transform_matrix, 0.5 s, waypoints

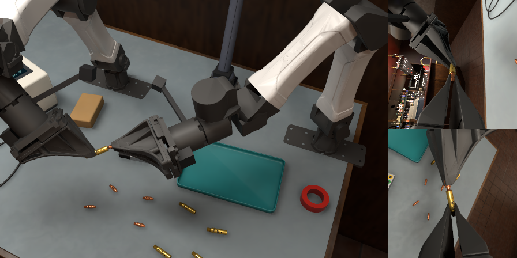R 429 -112 209, 8 61 -79, 69 54 49, 8. L 398 -71 210, 69 -70 -17, -15 9 -98, 6. Camera 740 208 736, -61 -24 -75, -38 93 1
right matrix: -0.723 0.687 0.078 0.429 0.578 0.539 0.613 -0.112 0.379 0.488 -0.786 0.209; gripper: 0.008
left matrix: -0.706 -0.147 0.693 0.398 -0.707 0.091 -0.701 -0.071 0.040 -0.985 -0.168 0.210; gripper: 0.006

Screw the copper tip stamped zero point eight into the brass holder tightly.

right matrix: -0.723 0.686 0.079 0.429 0.578 0.539 0.612 -0.112 0.377 0.489 -0.787 0.208; gripper: 0.000
left matrix: -0.441 0.579 0.686 0.398 -0.227 0.667 -0.710 -0.072 -0.868 -0.468 -0.163 0.211; gripper: 0.000
